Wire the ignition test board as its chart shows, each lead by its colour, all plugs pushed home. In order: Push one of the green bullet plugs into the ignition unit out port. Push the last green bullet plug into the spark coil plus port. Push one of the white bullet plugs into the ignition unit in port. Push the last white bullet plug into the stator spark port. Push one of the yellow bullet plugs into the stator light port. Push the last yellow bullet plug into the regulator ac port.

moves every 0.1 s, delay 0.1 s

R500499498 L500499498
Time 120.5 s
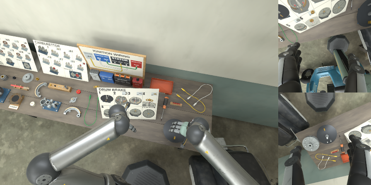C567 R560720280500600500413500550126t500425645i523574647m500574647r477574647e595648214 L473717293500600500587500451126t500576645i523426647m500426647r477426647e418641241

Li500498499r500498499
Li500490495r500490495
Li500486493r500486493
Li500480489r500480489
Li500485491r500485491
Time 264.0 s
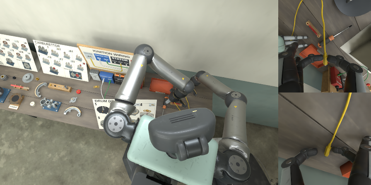C567 R594801382489599510414496449034t500474627i523600631m500526630r477602629e621687315 L556760344496599515417505444007t500515628i523422645m500490631r477422645e502653363

Rm500495500
Rm500495500
Rt500502501m500495500
Rt500502501i500503497m500495500
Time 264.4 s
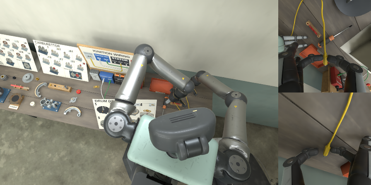C567 R595801382489599511414496449025t500477628i523600632m500520630r477602629e621687315 L556760344496599515417505444007t500515628i523422645m500490631r477422645e502653363

Rt500503501m500495500
Rt500503501m500495500
Rt500503501m500495500
Rt500503501m500495500
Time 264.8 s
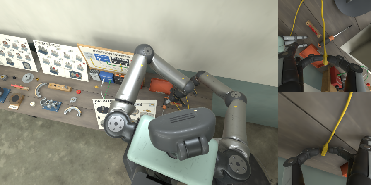C567 R595801382489599510414495449017t500479628i523599632m500514630r477602629e621687315 L556760344496599515417505444007t500515628i523422645m500490631r477422645e502653363

Rt500504501m500495500
Rm500495500
Rt500501500m500497498
R498503497t500504498i500500499m500492494r500495504
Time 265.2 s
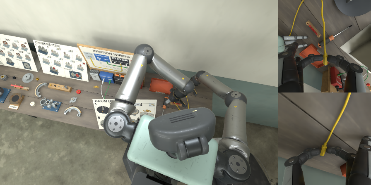C567 R594801382488599510414495449011t500482628i523599632m500510631r477602629e621687315 L556760344496599515417505444007t500515628i523422645m500490631r477422645e502653363

R498502497t500508496i500497503m500487491r500494505
R498500497i500494505m500487492r500494505
R500498497t500509497i500493505m500487493r500494505
R503497497t500509497i500492506r500493505
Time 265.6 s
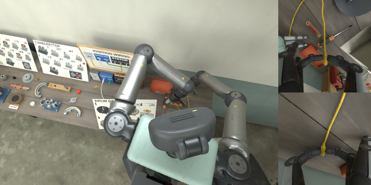C567 R594801382488599510414495449007t500483627i523598633m500508628r477597634e621687315 L556760344496599515417505444007t500515628i523422645m500490631r477422645e502653363

R507497496t500510496m500487493r500493505
R510498495i500493505m500486493r500493504
R511500495r500493504
R511501495r500493504
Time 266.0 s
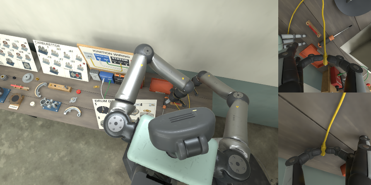C567 R597800381488599510414494449007t500484628i523593637m500508630r477589639e624686314 L556760344496599515417505444007t500515628i523422645m500490631r477422645e502653363

R508502496m500485491r500493504
R504502497
R502503498
hold
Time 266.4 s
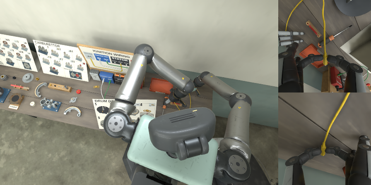C567 R600801380487599509414494449006t500484628i523593637m500508630r477583643e626686313 L556760344496599515417505444007t500515628i523422645m500490631r477422645e502653363

hold
Ri500496503m500487492
Rt500504498i500498501m500494497r500498501
Rt500499500i500499500m500499500r500499500
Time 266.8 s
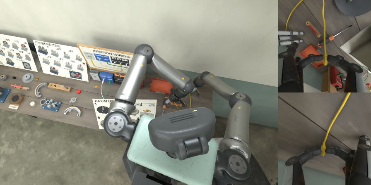C567 R600801380486599509414493449007t500484628i523594636m500508630r477584643e626687313 L556760344496599515417505444007t500515628i523422645m500490631r477422645e502653363

Rm500501500r500499500
Rt500499500i500499501
Rt500499500
Rt500498500m500501500r500499501
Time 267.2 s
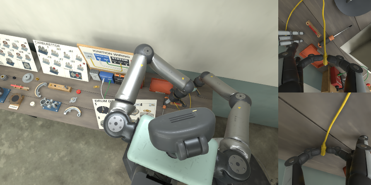C567 R600801380487599509414493449010t500482628i523594637m500510631r477584642e626687313 L556760344496599515417505444007t500515628i523422645m500490631r477422645e502653363

Rt500494501i500500499m500506500r500501500
Rt500491502i500504497m500511500r500506497
Rt500491502r500512492
Ri500505496m500505500r500515489
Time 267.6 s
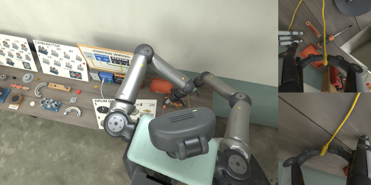C567 R600801380487599509414494449021t500478628i523596635m500517631r477588640e626687313 L556760344496599515417505444007t500515628i523422645m500490631r477422645e502653363

Rt500494502i500508493m500501500r500512491
R500501499t500494502i500506495
R500500499t500495503i500503497
R500499499t500501502r500501499
